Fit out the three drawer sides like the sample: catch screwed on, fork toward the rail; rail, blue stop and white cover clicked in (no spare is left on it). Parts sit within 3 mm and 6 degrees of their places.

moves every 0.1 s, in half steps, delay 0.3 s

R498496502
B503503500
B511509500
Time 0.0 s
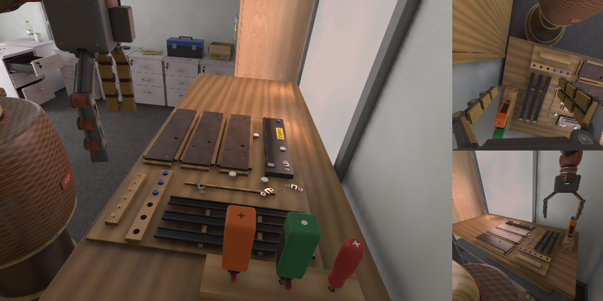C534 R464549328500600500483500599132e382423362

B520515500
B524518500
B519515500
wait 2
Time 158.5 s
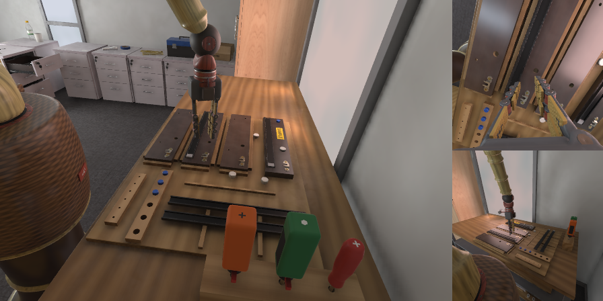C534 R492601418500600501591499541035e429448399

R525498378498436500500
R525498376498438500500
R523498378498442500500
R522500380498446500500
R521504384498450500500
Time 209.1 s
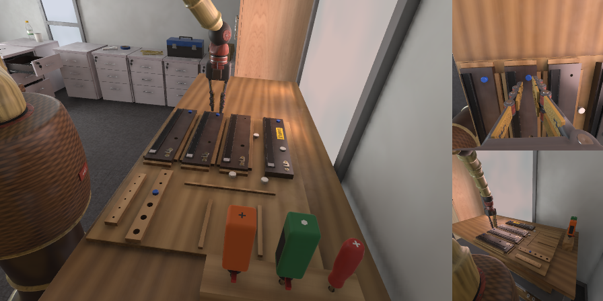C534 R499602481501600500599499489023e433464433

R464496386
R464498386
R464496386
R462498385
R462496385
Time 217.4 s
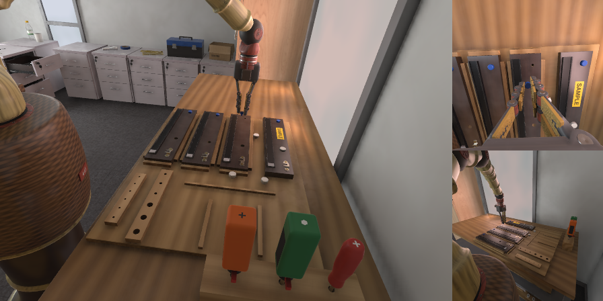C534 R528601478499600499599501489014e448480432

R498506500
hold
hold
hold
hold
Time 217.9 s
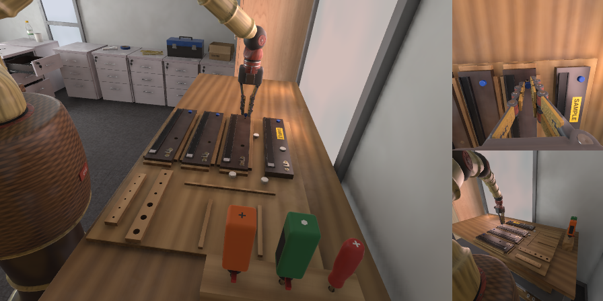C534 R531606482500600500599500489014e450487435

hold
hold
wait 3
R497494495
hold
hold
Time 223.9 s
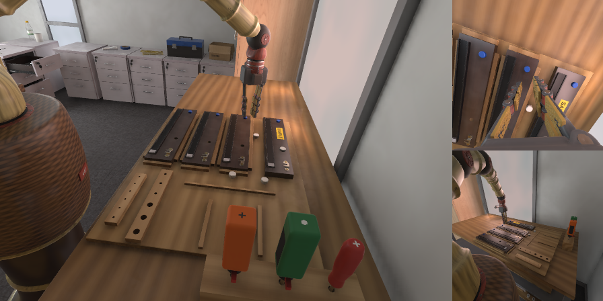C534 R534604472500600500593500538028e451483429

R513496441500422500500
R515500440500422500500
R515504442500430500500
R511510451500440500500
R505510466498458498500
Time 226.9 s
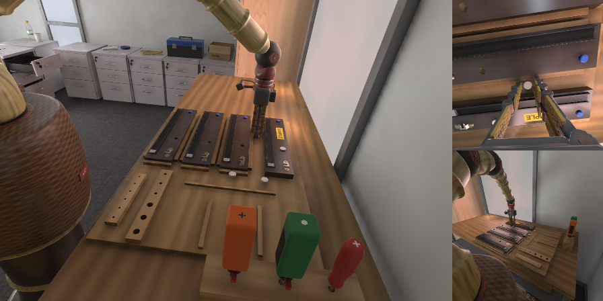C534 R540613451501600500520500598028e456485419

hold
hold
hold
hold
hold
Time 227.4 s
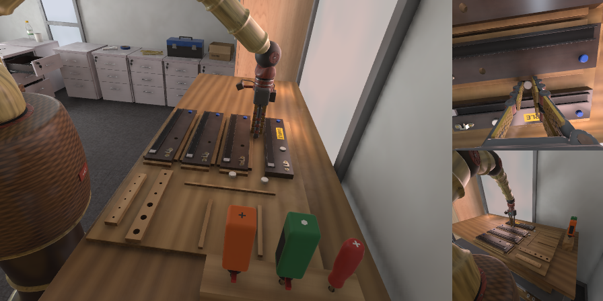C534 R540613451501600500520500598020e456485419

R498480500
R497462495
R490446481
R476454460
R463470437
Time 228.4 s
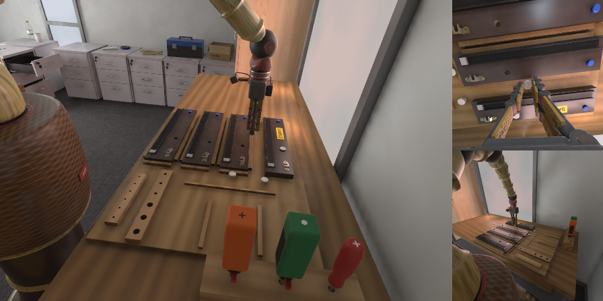C534 R532604437501600501520499598019e450470410

R490506481
R496500491
R498496498
hold
hold
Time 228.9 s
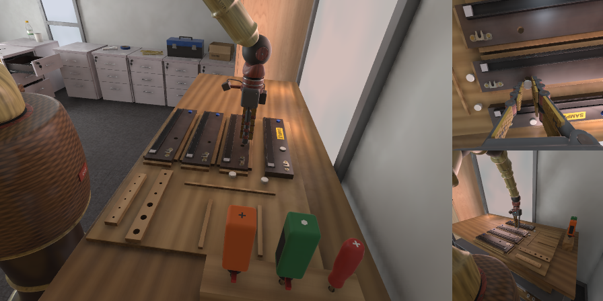C534 R527606428500600500520500598019e448468406

R492500498
R486504499
R485506501
R490504500
R494504499
R497506497
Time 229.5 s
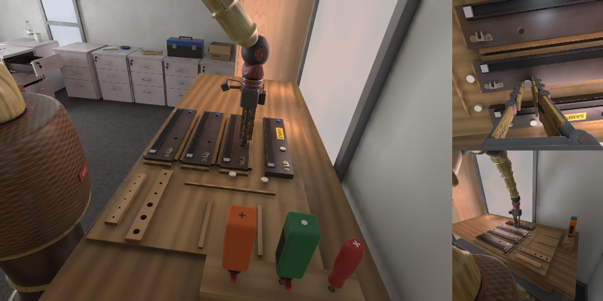C534 R525607429500600500520500598019e448467407

R498506498
R498506498
hold
hold
hold
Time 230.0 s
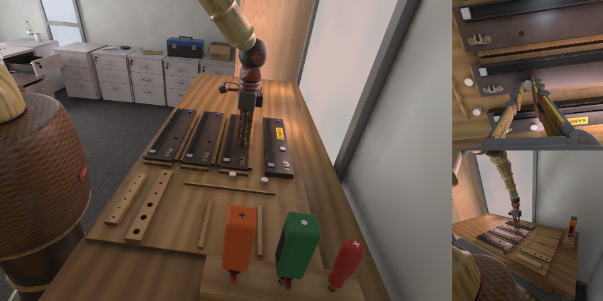C534 R525609429500600500520500598019e449469407

R498504498
R498512498
R495526497
R500498498
hold
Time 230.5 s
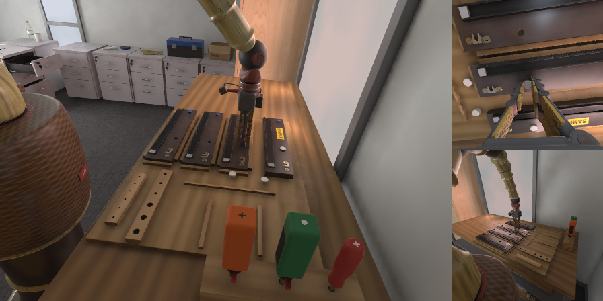C534 R525609429501600500520500598009e449469407

hold
hold
hold
R497484497
R497472493500500500519
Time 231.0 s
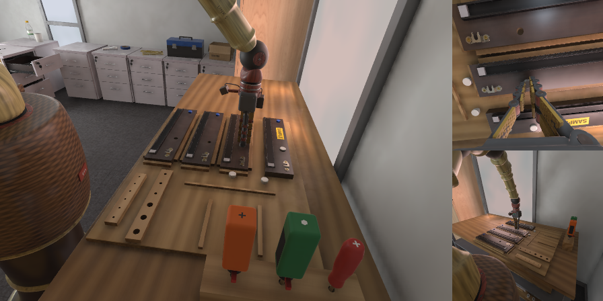C534 R525609429500600500520500598009e449469407

R507464469
R516468436
R527480406
R532488392
R533496386
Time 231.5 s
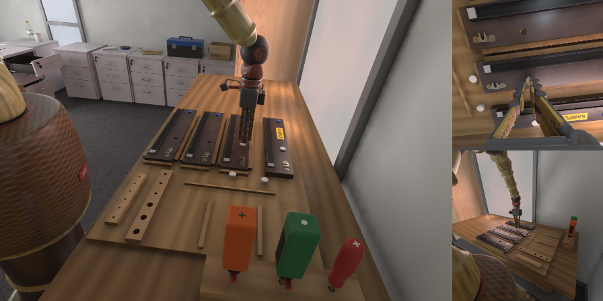C534 R527605423500600500520500598010e448466404

R533496388
R532502392
R528510400
R521522425
R512528455
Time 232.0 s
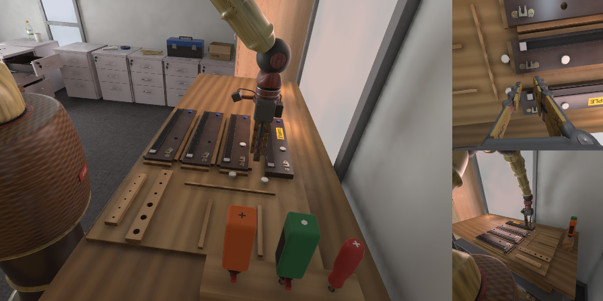C534 R535604396500600501520499598028e452468389

R503520484
R499506496
hold
hold
hold
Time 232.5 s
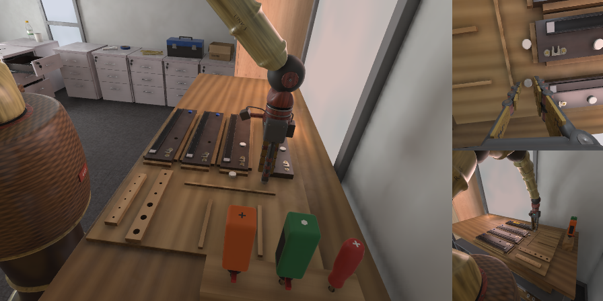C534 R538609385500600501520499598028e455473384

hold
hold
hold
R498496502
hold
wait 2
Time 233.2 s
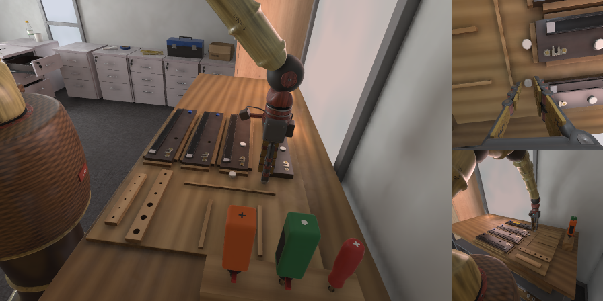C534 R538609386500600500520500598028e455473384

R500504500
R500510500
R500516500
R500512500
R498510500
R496508499
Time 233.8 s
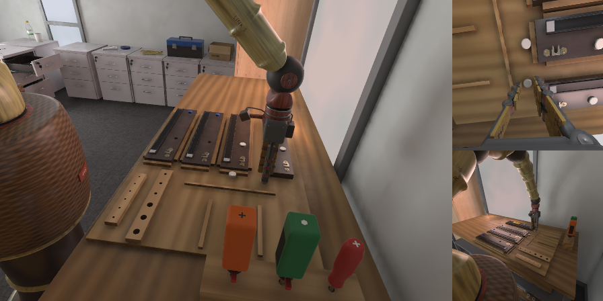C534 R539611386500600500520500598028e456474384

hold
hold
hold
R498496500500500498482
hold
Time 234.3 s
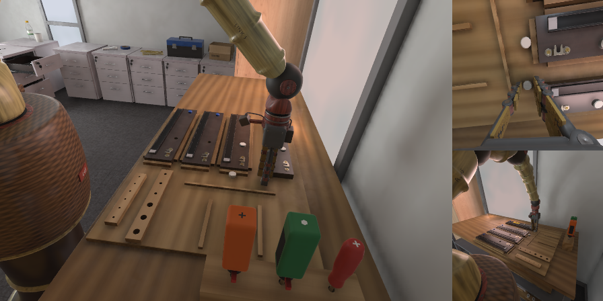C534 R538613386500600500520500598028e457476384

hold
hold
hold
hold
hold
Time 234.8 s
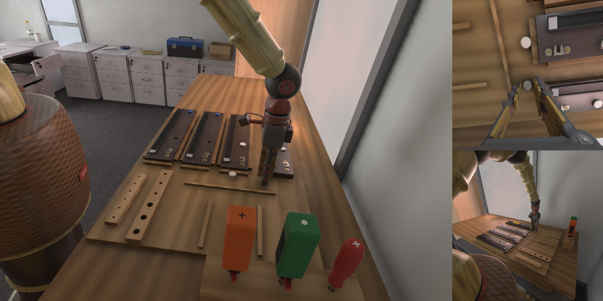C534 R538613386501600500520499598027e457475384

hold
hold
hold
hold
hold
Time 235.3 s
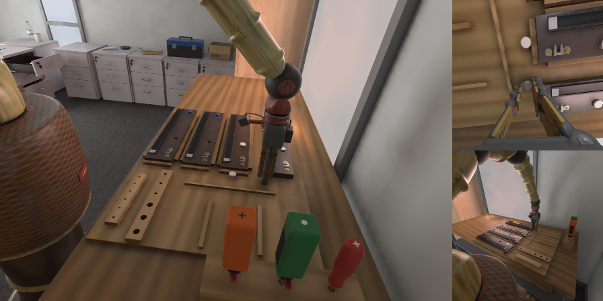C534 R538613386501600500520499598020e457475384

R498476500
R496456501
R487440513
R471440530
R449456554
R433474571
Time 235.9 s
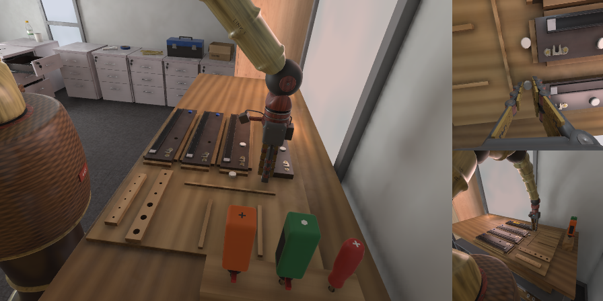C534 R538608386501600500520499598020e454471384

R423492581
R424494584
R424496584
R423498581
R423498581
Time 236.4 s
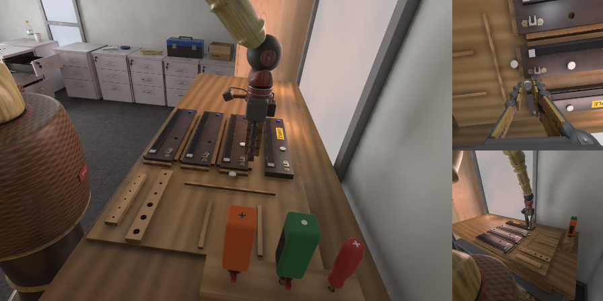C534 R524601402502600500520500598020e444460393

R423498579
R426500576
R432508569
R450520550
R473526529
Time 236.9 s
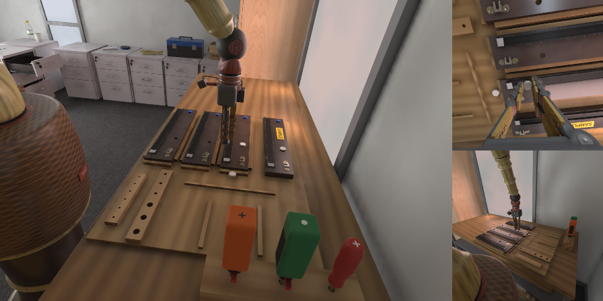C534 R506601423502600500520500598020e435454404

R488520508
hold
R498496498
hold
hold
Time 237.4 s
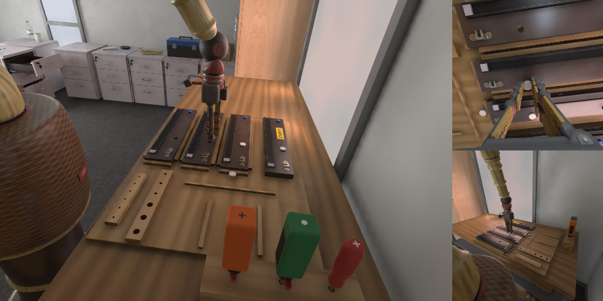C534 R497606432501600500520500598020e434455409

hold
hold
hold
hold
hold
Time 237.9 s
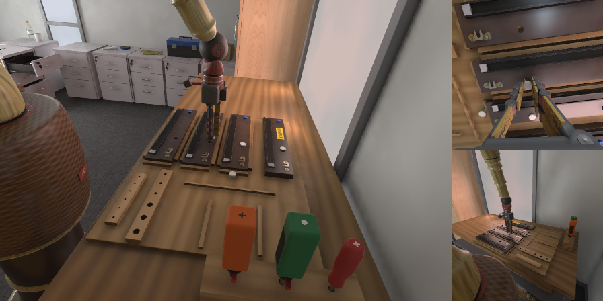C534 R497606432501600500520499598020e434455409

R499496496
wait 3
R492500498
R485502501
R484504500
R490504500
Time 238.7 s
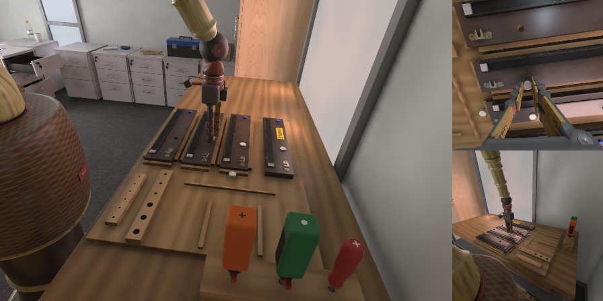C534 R497606432501600500520499598020e434455409

R495506497
R498506498
R498506498
R498504498
R498502498
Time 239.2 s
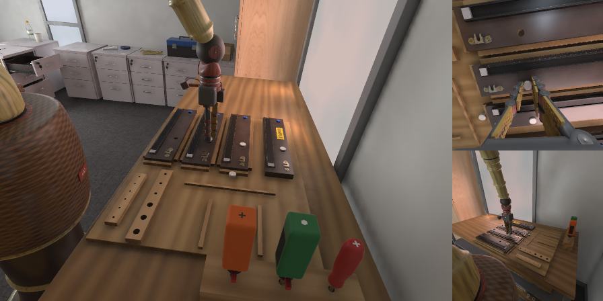C534 R495608432501600500520500598020e434455409

hold
hold
hold
R497504497
R497512497
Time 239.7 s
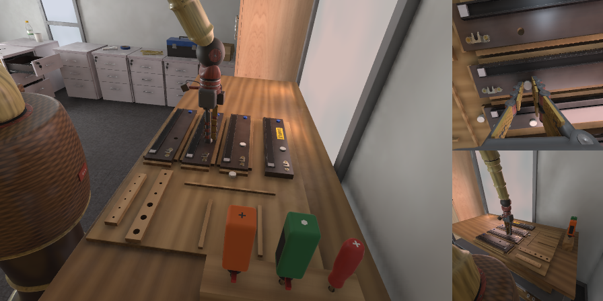C534 R495610432501600500520499598020e434456409

R495520497
R495522497
R495516497
R497508497
R497502497
R498498498
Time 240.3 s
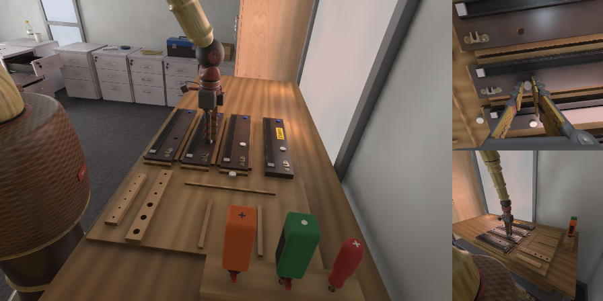C534 R495610432502600501520499598020e435457410

R498496498
R497494497
hold
hold
hold
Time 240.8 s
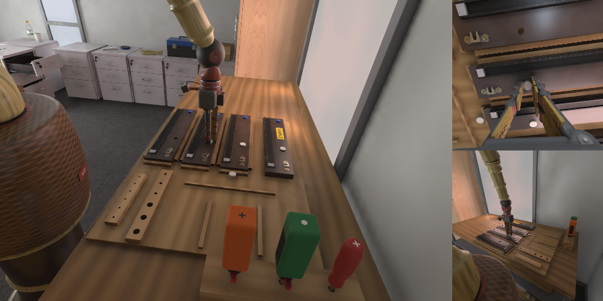C534 R495610432501600500520499598020e434457410

R498494498500500502510
R498494498500500500508
hold
hold
hold
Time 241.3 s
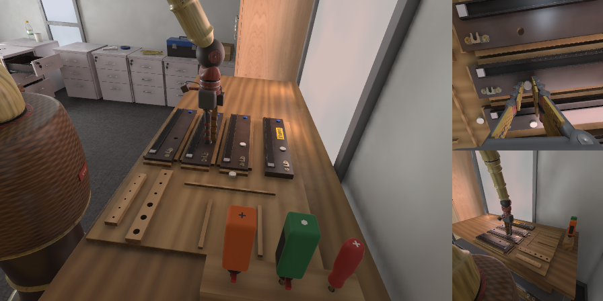C534 R495610432501600500520499598020e434457409

hold
R500490498
R498476498
R503464486500512500500
R514462464500536500500
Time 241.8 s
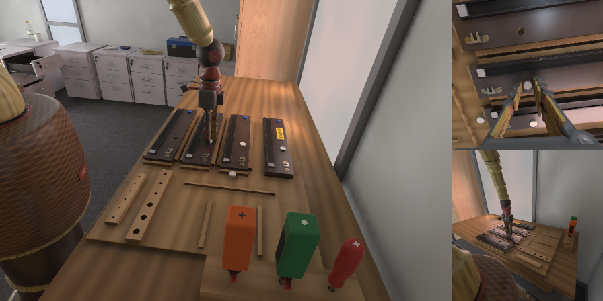C534 R495610432501600500520499598028e434456409

R525472442500558502500
R531484431500570502500
R534494430500576500500
R531496433500578500500
R527496434500576500500
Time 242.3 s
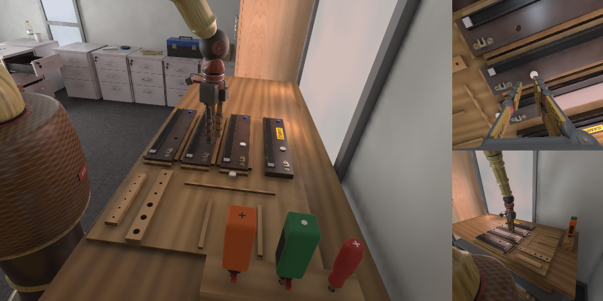C534 R499603423500600500551500586028e434453403

R526496436498576500500
R529498435498576500500
R531498435500576500500
R531500431500576500500
R532506429500576500500
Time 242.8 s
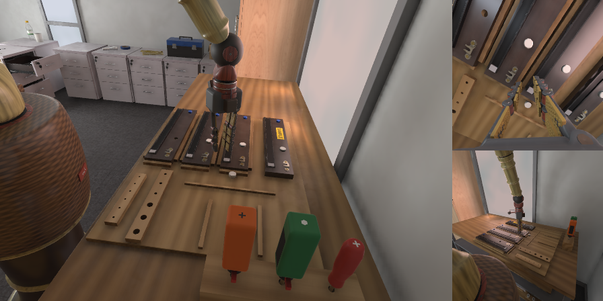C534 R507603407500600500593500536028e438455395

R526516438498566500500
R518526457498550500500
R507526477498530500500
R502514492500514500500
hold
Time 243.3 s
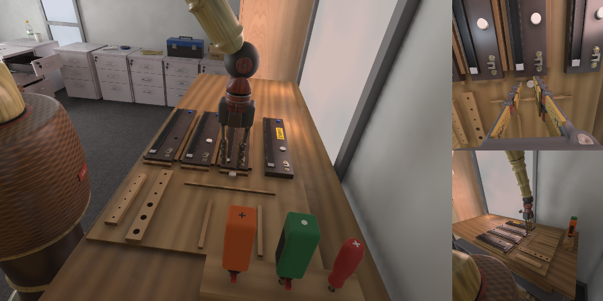C534 R514607392499600500598501478028e443459387

hold
hold
hold
hold
hold
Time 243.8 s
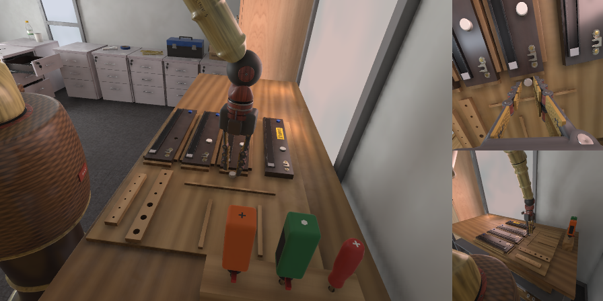C534 R515609391499600500596501472028e444461387

hold
R498496500
R498496502
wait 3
R498504498500510500500
R500510498500518500500
R498514498500516500500
R498512498
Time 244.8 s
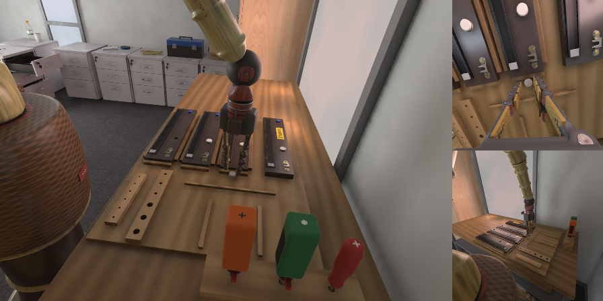C534 R515609391499600500596501472028e445461387

R496510499
R498508500
hold
hold
R498498500500500500482
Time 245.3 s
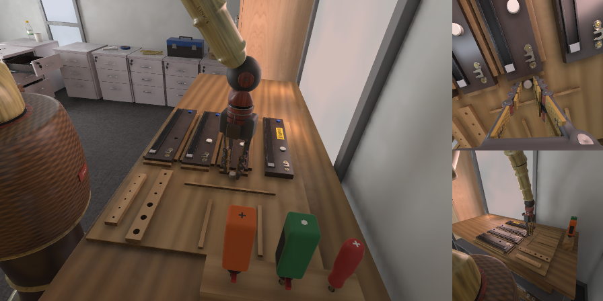C534 R515613391499600500593501463028e446463387

hold
hold
hold
hold
hold
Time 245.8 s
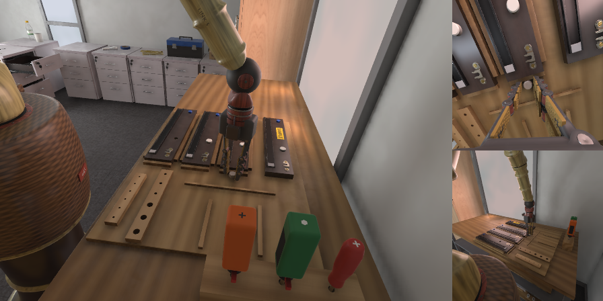C534 R515613391499600500593501463025e446464387

hold
hold
hold
hold
R498478498
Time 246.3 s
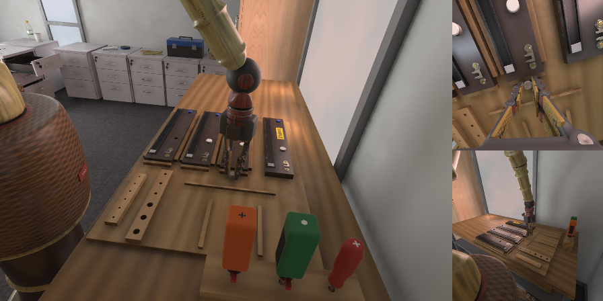C534 R515613391499600500593501463020e446464387

R496456501
R483438513
R461440528500498500500
R440456550
R422474567500496500500
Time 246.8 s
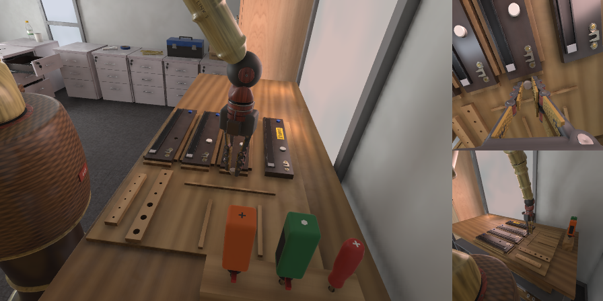C534 R514607392499600500593501463020e443459387

R410492574500496500500
R408496576500494500500
R408498574
R408496574502496502500
R408498574502496502500
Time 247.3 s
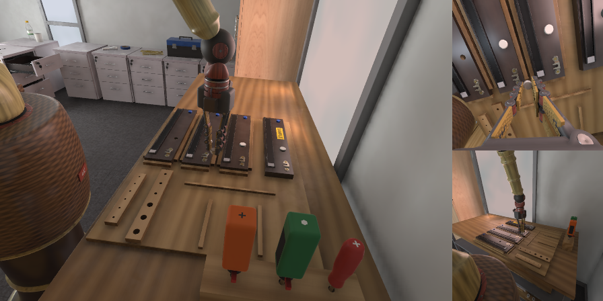C534 R495601408501600499594499466020e430449395

R408498572502494502500
R413502571
R420508566502496500500
R440520548
R461528528
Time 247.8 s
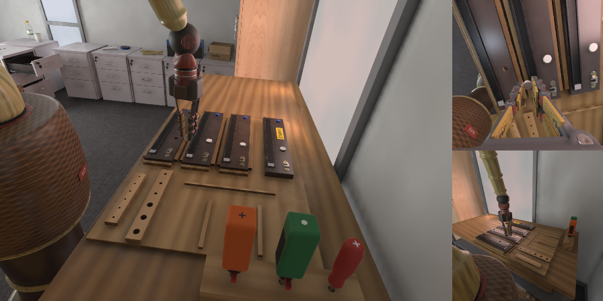C534 R473601426500600499595500470020e419444405

R485522511
R496508501
hold
hold
hold
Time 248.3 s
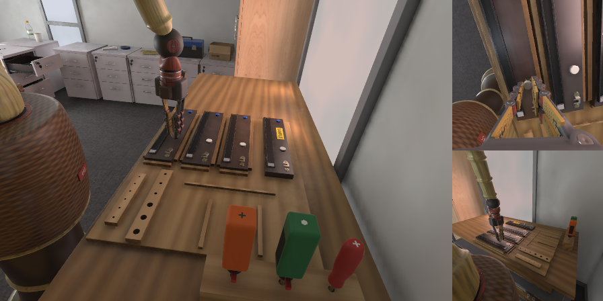C534 R465606434500600500596500471020e418446410

hold
hold
hold
hold
R499496496
hold
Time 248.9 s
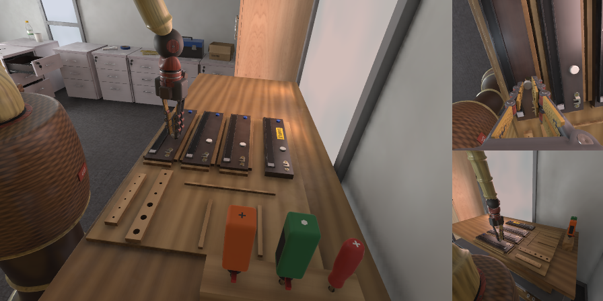C534 R465606434500600500596500471020e418445410

hold
hold
R501500504
R502504511
R502506511
R500506508
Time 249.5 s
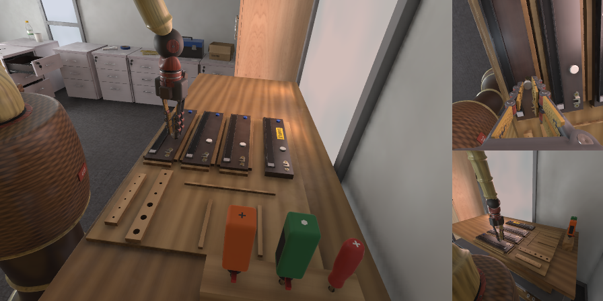C534 R465606434500600500596500471020e418446410

R500504502
R498504498
R498506498
R498506498
R498504498
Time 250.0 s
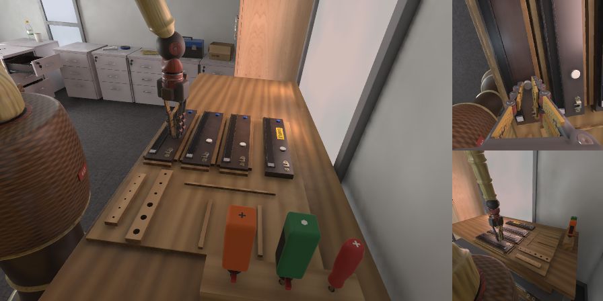C534 R465608436500600500596500471020e419447412

hold
hold
hold
R497504497
R497512497
R497518497
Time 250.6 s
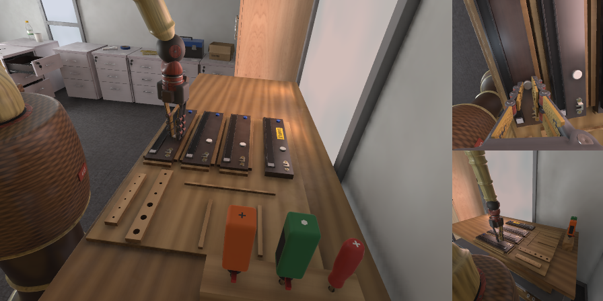C534 R465610436500600500596500471020e420448412

R495524497
R497518497
R497508497
R498504498
R498500498
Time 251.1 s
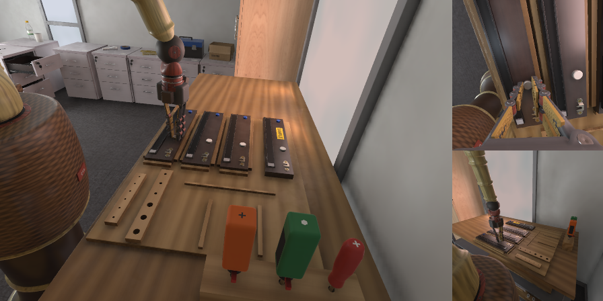C534 R465610436500600500596500471020e421449413

R498496498
R498494498
hold
hold
hold
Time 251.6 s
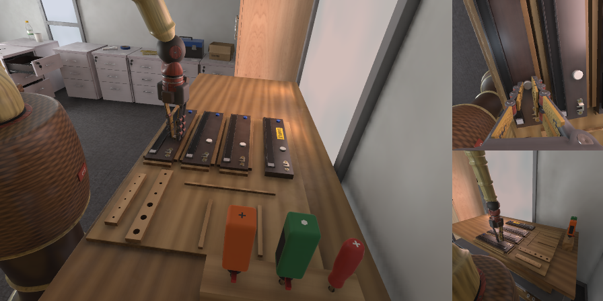C534 R465610436500600500596500471020e420449413

R498494498500498500510
R498494498500498500508
hold
hold
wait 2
R498490500
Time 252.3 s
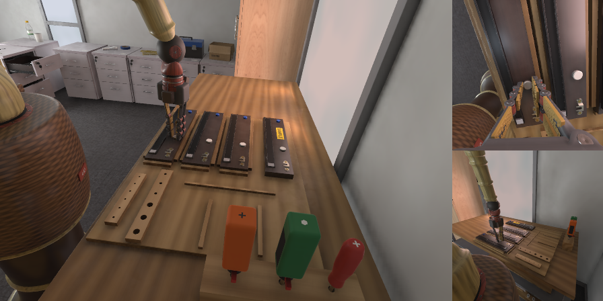C534 R466610436500600500596500472026e420448412

R498478498
R498458498500500500540
R497442497500500500540
R493430496500500500540
R489426494500500500540
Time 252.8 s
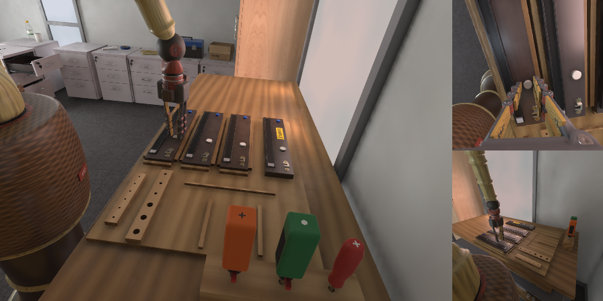C534 R466607436500600500596500472028e418446411

R484426490500500500540
R478430487500500500540
R475434484500500500540
R473444484500500502540
R478460487500500502540
